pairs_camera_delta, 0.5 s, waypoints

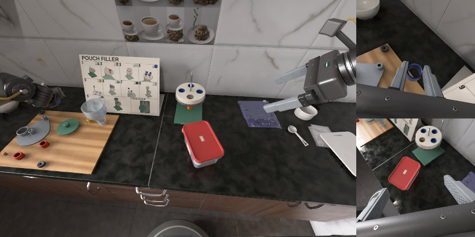R 255 -67 382, -50 21 84, 54 -69 49, 110. L -612 -100 720, -48 -6 88, 79 -46 40, 30. Base. Camera 610, 0 -66 -75

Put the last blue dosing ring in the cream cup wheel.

R: position x=+0 y=+0 z=+0 | L: position x=+159 y=-58 z=-73 rotation rx=-2.5 ry=+11.8 rz=+11.5 grip=-30 | base forward=+0 left=+0 turn_left=+0.0
